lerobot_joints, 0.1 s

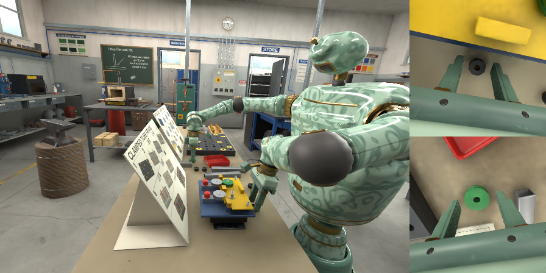R joints 95 49 -104 77 -115 87 4, 556 -355 869, 0 0 -100, 1 100 0, 56. L joints 95 25 -110 130 92 -96 138, 352 76 873, 21 1 -98, -2 -100 -2, 43. Torso joints 302. Base. Camera 590 623 1264, -9 -96 -27, -100 8 5
{"right_j1.pos": 94.8, "right_j2.pos": 49.2, "right_j3.pos": -103.5, "right_j4.pos": 77.4, "right_j5.pos": -114.7, "right_j6.pos": 87.5, "right_j7.pos": 3.5, "right_grip.pos": 51, "left_j1.pos": 95.4, "left_j2.pos": 24.5, "left_j3.pos": -109.9, "left_j4.pos": 130.1, "left_j5.pos": 91.8, "left_j6.pos": -96.4, "left_j7.pos": 138.4, "left_grip.pos": 39, "t1.pos": 302.1, "forward.pos": 0.0, "left.pos": 0.0, "turn_left.pos": 0.0}

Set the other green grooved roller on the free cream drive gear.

{"right_j1.pos": 93.0, "right_j2.pos": 48.8, "right_j3.pos": -103.3, "right_j4.pos": 76.7, "right_j5.pos": -114.7, "right_j6.pos": 85.5, "right_j7.pos": 4.1, "right_grip.pos": 51, "left_j1.pos": 93.0, "left_j2.pos": 24.5, "left_j3.pos": -110.8, "left_j4.pos": 129.2, "left_j5.pos": 88.7, "left_j6.pos": -96.1, "left_j7.pos": 138.2, "left_grip.pos": 39, "t1.pos": 301.8, "forward.pos": 0.0, "left.pos": 0.0, "turn_left.pos": 0.0}
